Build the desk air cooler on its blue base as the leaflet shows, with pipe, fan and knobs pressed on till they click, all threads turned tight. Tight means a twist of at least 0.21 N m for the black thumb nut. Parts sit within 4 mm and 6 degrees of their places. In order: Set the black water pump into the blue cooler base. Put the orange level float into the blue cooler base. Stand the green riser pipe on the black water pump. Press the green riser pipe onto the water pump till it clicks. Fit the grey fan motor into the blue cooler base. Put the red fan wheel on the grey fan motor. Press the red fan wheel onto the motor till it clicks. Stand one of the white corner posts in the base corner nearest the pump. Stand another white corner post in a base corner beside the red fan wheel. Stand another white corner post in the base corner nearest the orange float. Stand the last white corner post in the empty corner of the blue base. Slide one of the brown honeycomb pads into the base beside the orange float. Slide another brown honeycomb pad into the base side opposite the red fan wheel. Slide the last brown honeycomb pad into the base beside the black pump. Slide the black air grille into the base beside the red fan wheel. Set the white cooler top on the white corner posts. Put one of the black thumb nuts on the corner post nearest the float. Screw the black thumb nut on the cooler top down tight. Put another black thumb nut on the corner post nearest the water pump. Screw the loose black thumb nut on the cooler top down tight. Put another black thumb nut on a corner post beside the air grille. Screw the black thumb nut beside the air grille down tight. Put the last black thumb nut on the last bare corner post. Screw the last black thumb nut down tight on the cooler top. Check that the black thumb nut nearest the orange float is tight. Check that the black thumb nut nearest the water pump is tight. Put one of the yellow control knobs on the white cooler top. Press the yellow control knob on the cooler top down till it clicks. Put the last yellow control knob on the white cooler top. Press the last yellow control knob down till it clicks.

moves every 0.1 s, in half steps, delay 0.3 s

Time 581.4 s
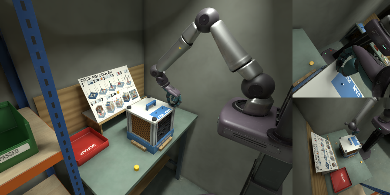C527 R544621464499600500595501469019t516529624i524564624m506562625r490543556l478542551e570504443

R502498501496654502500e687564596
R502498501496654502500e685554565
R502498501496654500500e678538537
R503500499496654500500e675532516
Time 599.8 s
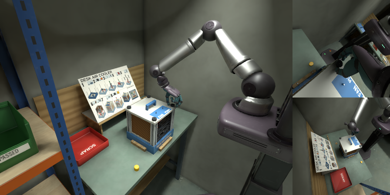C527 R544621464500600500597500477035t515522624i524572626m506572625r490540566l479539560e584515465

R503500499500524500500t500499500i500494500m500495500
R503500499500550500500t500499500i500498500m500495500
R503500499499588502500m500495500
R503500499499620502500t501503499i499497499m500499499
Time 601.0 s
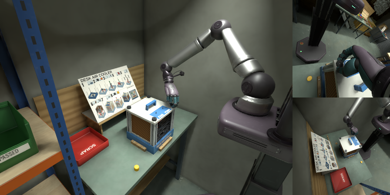C527 R544622464499600501518501402020t513527624i525561626m507562625r490540563l479539557e599513470

R502498501499662502500
R502498501499662502500
R504498500499660502500t504516496i498492498m500493498r500501498l500501498
R504498500500658500500t504515496i499493498m500494498
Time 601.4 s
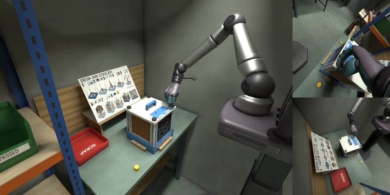C527 R544622464499600500440500420020t513527624i524561626m506562625r490540559l479539554e614506467

R507498500498658499500t504517495
R507498500498658499500t503519495i498492497m500493497r499501499l500501499e520534528
R507498497500658500500t503520494i498491497m499492496
R507498497500658500500l500501500e429542541
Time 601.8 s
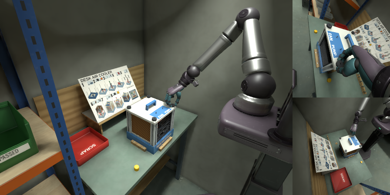C527 R543622464499600500400499491020t515526625i524561626m506562625r490542557l478540552e624501462

R505498496503658499500
R505498496503658499500e365538526
R505496496501658498500
R503496495501658498500
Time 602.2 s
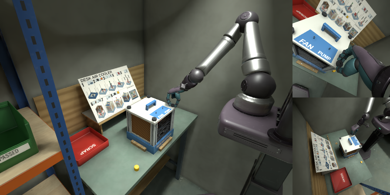C527 R544622464499600499426500567019t515527624i524561626m506562625r489543556l478541551e624505466

R502496497501658498500e384550510
R502498497501658498500
R502498497499658497500
R502496497499658497500
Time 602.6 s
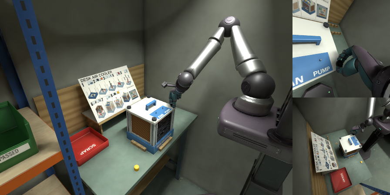C527 R544622464498600499499501600020t515527624i524561626m506562625r489543556l478542551e605511469

R502496497498660499500e464550518
R502498497498660499500
R502498497498658499500
R501496498498658499500
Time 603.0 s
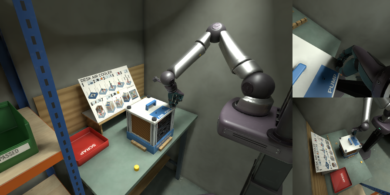C527 R544622464499600500573501568019t515527624i524561626m505562625r489543556l478542551e592518471

R503496499497658501500
R503496499499658502500
R503496499499658502500e580510527
R503498499499660502500e609526535
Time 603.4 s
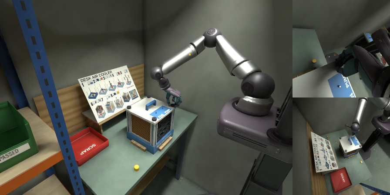C527 R544622464500600501600501492019t515527624i524561626m505562625r489543556l478542551e590525474

R503498499499660502500e644554544
R503498499499660502500e670574544
R503496499499660502500e681572529
R502496501498660503500e678550507
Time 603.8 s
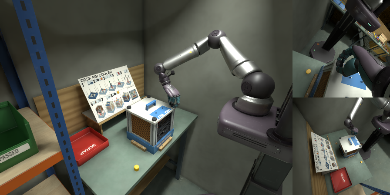C527 R544622464500600501562501422019t514527624i524561626m505562625r489543556l478542551e600527478

R502496501498660503500e665520485
R503496499498660503500
R503496499500660504500
R503496499501652503500
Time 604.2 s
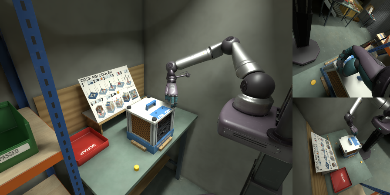C527 R544622464501600501484501401019t513528624i524561626m505563625r489543556l478542551e625536483

R504496500501612503500t504517495
R504496500501568503500
hold
hold
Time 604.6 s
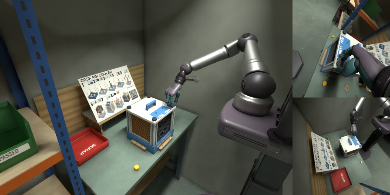C527 R544622464501600500417501445019t514528624i524561626m505563625r489543556l478542551e642528477

hold
R504496498503500502500
Ri497489496m500490496
hold
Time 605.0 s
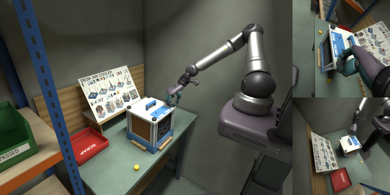C527 R544622464500600499404500472019t514528624i525562626m505563625r489543556l478542551e641518472

hold
R503492499502494501500t503513497i499492497m500492497
R503490499502486501500t501504499i500497499m500497499
R503490499502466501500t500499500i500501500m500501500
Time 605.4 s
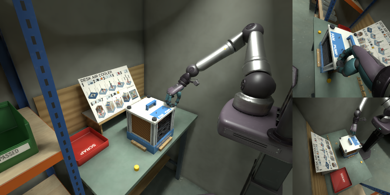C527 R544622464500600499404499473019t514528624i524562626m506563625r489543556l478542551e641518472

R501490498503444499500t500497500i500503500m500503500
R501494498503412499500t500495500i500504500m500505500
R501498498503384499500t500493500i499509499m500508499r500499502l501498502
R501500498500364500500t500497500i499507499m500505499r500498506l501497503
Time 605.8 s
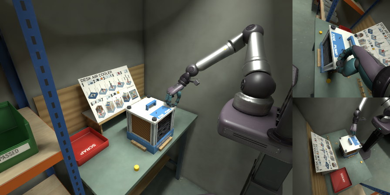C527 R544622464500600499405499467022t515527624i524564626m506564626r489543556l478542551e642520473

R501498498500354500500i500504500r501498506l501498506
R502498497500350500500r500500502
R502498497500348500500t501500500i500499500m501500500r500500502
R502498497501348498500r500500502l500500502
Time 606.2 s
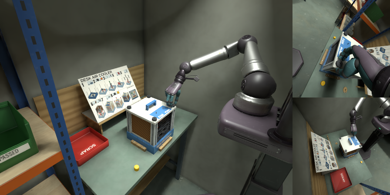C527 R544621464500600501434501425035t514521624i523572625m506572625r490541559l478540553e641535480

R500498496499348497500e364526509
R499498497501350498500r500500502l500500502
R499498497501350498500r500500502
R499498497502350497500r500500502e382448471
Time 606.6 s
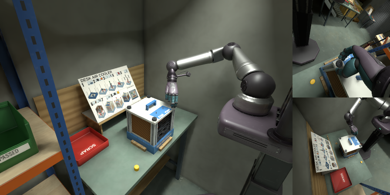C527 R544621464499600501505501400035t515522624i524572625m506572625r490541563l479539558e624544486

R499498497502348497500e385410454
R501498498504348498500e401398447
R501496498501348498500e428410450
R503496499501350498500e448416450
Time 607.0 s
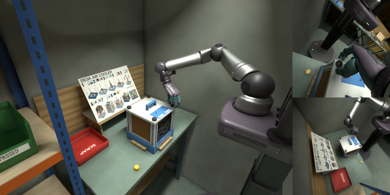C527 R544621464498600500574501433035t515522624i523572625m507572625r490540565l478539559e606545485

R503496499501350498500
R503496499501350498500
R501498498501350498500
R502498497503350499500
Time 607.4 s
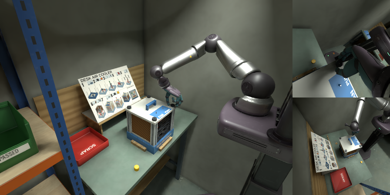C527 R544621464499600500600501505035t515522624i523572625m507572625r490541566l478539560e593531478

R502498497503350499500e558454488
R504498498503350499500
R504498498503350499500
R504498498503350499500e621462493
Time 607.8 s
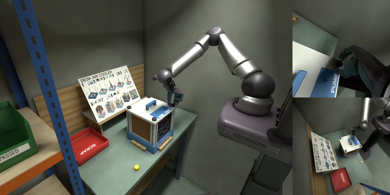C527 R544621464499600500567501574035t515522624i523572625m507572625r490541566l478539560e594521474

R502498497501354498500
R503500495500380500500
R504502498502410501500
R504502498502448501500e555498498
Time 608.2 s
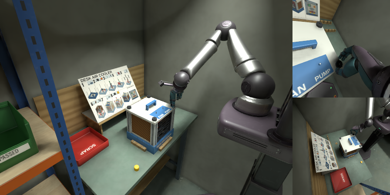C527 R544621464499600500496500600035t515522624i523572625m507572625r490541566l478539560e607514472

hold
R501500498499490502500
hold
hold
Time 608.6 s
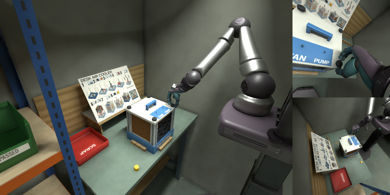C527 R544621464500600500444500583035t515522624i523572625m507572625r490541566l478539560e622511471

hold
R503500499500500500500t500505500i500495500m500496500
hold
Ri500495500m500496500
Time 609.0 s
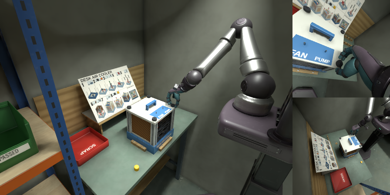C527 R544622464500600500440500580035t515522624i523572625m507572625r490541566l478539560e624512471

R501500498501504498500t500504500i500495500m500496500
R501500498501524498500t500504500i500495500m500496500
R501500498500550500500i500499500m500496500
R501500498500586500500t500499500i500501500m500496501e413518513
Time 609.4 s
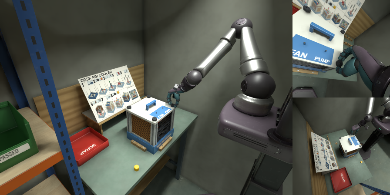C527 R544622464500600500440500580026t515526624i523567625m507568625r490541566l478539560e624512471

R501500498500616500500t500501499i500498499m499500500
R499498497500636500500t502514497i499491498m499495498r500500499l501500499e376538512
R499498497501646498500t504528491i498486496m499490495r500500497l501500497
R500498496501650498500t506536485i497484494m500486493e393550508
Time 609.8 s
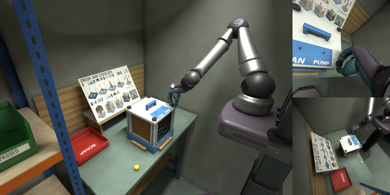C527 R544622464500600500457500590023t514527625i524565626m507564626r490541566l478539560e618513472

R502498497501652498500r500500497l501500497
R504498498501654498500t508534486i498484494m499485493r500500497l501501498
R504496498501654498500m499484493l501501498e452550511
R504496498501654498500r500500497l500500498
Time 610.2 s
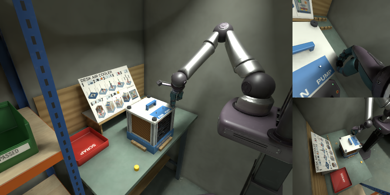C527 R544622464499600499527501596019t512529624i523562625m506563625r490540563l479539557e601518473

R503498499498652499500
R503498499498652499500t508534486i496484494r500501497l500500498
R503498499498652499500
R503498499500654500500e543528526
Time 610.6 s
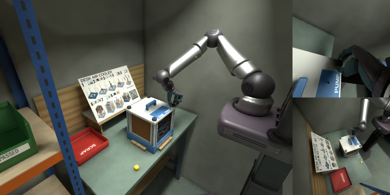C527 R544622464499600500588500548018t512529624i525562625m506563625r490540560l479540554e592525475

R503498499500654500500t508534486r499501498l500501499
R503498499499654502500
R503498499499654502500
R504498500499654502500t508534485r500501499l500501499e620518525
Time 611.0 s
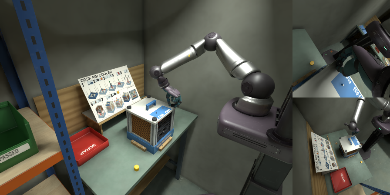C527 R544622464500600501596500472018t513529624i525562625m507563625r490541558l479540553e594530478

R504498500497650501500e639534525
R504496500497626501500e633550524
R504496500497598501500e610544515
R503496499499574502500
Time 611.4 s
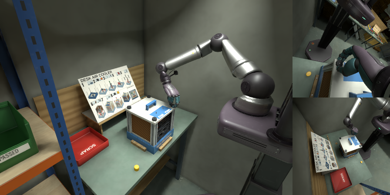C527 R544622464500600501548501412019t514529624i525562625m507563625r490542556l478541551e606531481

R503496499499560502500
R503496499499542502500
Rt512533486i496483494
hold
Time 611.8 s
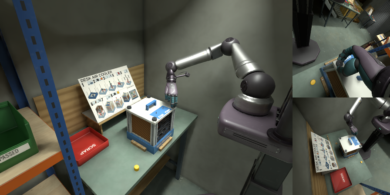C527 R544622464501600500492500400018t512530624i525562625m507563625r490543556l478542551e624537484

hold
hold
hold
R501498498502516501500t513534486m499483492
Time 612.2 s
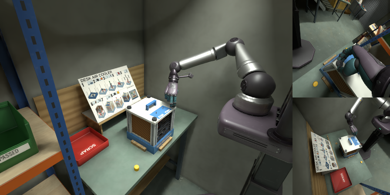C527 R544622464500600499475499403018t512530624i525562625m507564625r490543556l478542551e628537483

R501498498502530501500e531502495
R501498498502544501500e545510495
R503498499500546500500
R503498499500536500500
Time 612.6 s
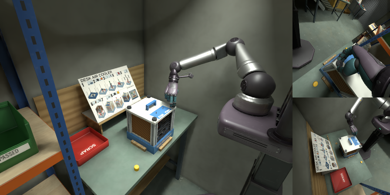C527 R544622464500600500473500404018t513530624i524562625m507564625r490543556l478542551e629537483

hold
hold
hold
R501498498t512533485i496482492m498482491
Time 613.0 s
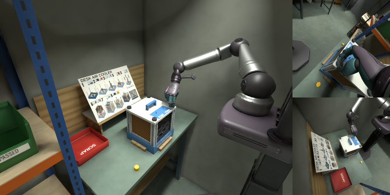C527 R544622464500600500454500411018t514530624i525562626m507564625r490543556l478542551e635538482

hold
hold
hold
R499496497
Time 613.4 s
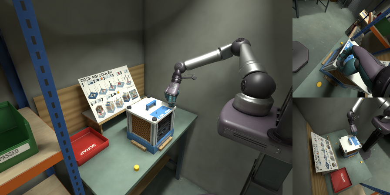C527 R544622464500600500450500413018t514530624i525562625m507564625r490543556l478542551e636537482

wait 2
R498494496500498500500t507518494i498491497m500491496
R498490496500492500500t499500500i500499500m500500501
R498490496500472500500t500498500i500502500m500502500
R499490497500448500500t500497500i500504500m500504500
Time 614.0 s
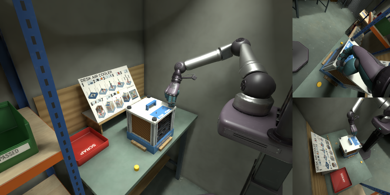C527 R544622464500600500450500413018t514530624i524562625m506563625r490543556l478542551e636537482

R499494497500416500500t501493499i500509499m500509499r500499502l500499501
R501498498500388500500t501493500i499508500m500507500r500498506l501497503
R502500497500370500500t501496500i499505500m500503500r500499505l501498505e389536517
R502500497501362498500r500499503
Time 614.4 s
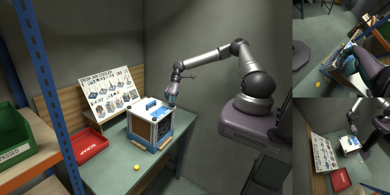C527 R544621464500600500460500408024t514526625i525565625m506566625r490543556l478542551e633538483

R502498497501358498500t500501500r500500502l500500502
R501498498501362498500r500500502l500500502
R501500498499384497500r500500502
R501502498499414497500r500500502l500500502
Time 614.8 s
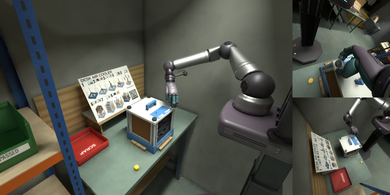C527 R544621464499600500519500402036t515521624i524572625m506572625r490541561l479539555e619543486

R503502499501448498500r500500502
R503502499r500500502l501500502
Rr500500502
hold
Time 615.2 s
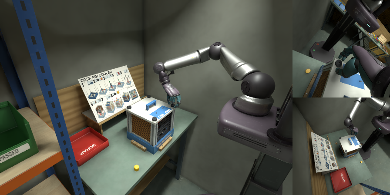C527 R544621464500600500574500433035t515522624i524572625m506572625r490541563l478539557e604543485

hold
hold
hold
hold
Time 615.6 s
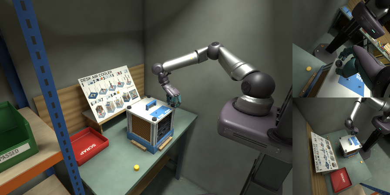C527 R544621464500600500581500442035t515522624i524572625m506572625r490541566l479539559e602543484

R504500498
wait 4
R503500499t500505500i500496500m500495500e501510503
R504502500498500499500
Rt500505500i500496500m500495500
R503500502500504500500t500504500i500496500m500495500
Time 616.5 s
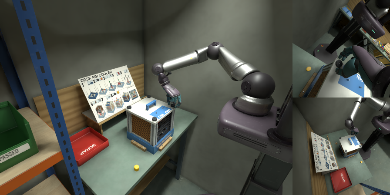C527 R544622464500600500581500442035t515522624i524572625m506571625r490541566l479539559e602543484

R503498499500522500500t500499500i500496500m500495500
R503498499500546500500i500496500m500495500
R503498499500568500500i500496500m500500499
R503500499500580500500i500496500m500501499
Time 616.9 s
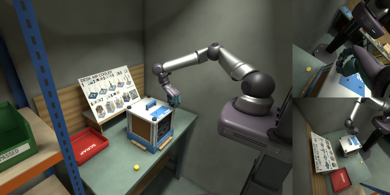C527 R544622464500600500581500441024t514527624i524566625m506565625r490541566l479539559e603544485

R500500500500578500500i500495500
R501498498500570500500t501508499i499498499m500496499
R501498498500562500500t502519495i498493497m500490497r500500497l500500498
R499498497500554500500t503529490i497488495m499485494l500500497
